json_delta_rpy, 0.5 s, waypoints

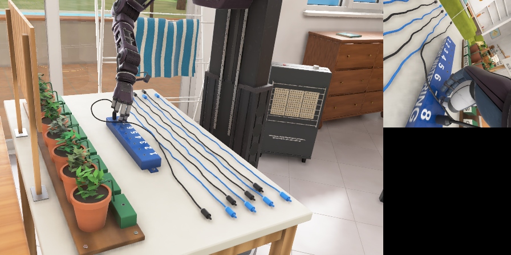R 370 -92 51, 21 -12 -97, 50 87 0, 8, tips 13 30 103, 19 51 105, 5 51 105, -8 34 51, -17 33 46. Base. Camera 1025 857 536, -66 -63 -40, -72 69 9

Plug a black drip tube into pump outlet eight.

{"arm": {"position": {"x": -0.8, "y": -39.2, "z": 19.4}, "rotation": {"roll": 0.0, "pitch": -0.1, "yaw": 0.0}, "grip": 0.24, "thumb": {"thumb_x": 0.0, "thumb_y": -7.0, "thumb_z": 1.4}, "index": {"index_x": 0.9, "index_y": 4.0, "index_z": 0.7}, "middle": {"middle_x": 0.0, "middle_y": 4.3, "middle_z": 0.7}, "ring": {"ring_x": -0.1, "ring_y": -0.9, "ring_z": 3.1}, "little": {"little_x": 0.0, "little_y": 0.0, "little_z": 3.6}}, "base": {"forward": 0.1, "left": -0.2, "turn_left": 0.0}}
